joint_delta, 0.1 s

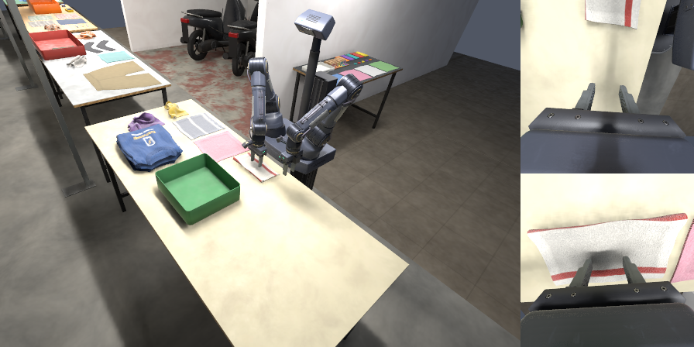R joints -42 44 -5 116 -22 34 58, 333 16 38, 0 0 -100, -1 -100 0, 57. L joints 9 5 7 123 -26 54 -77, 336 267 145, 0 0 -100, -100 0 0, 44. Torso joints 486. Base. Camera 1209 974 1045, -53 -55 -64, -76 64 8

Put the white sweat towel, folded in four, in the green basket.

R501516495502496481503500 B500500500
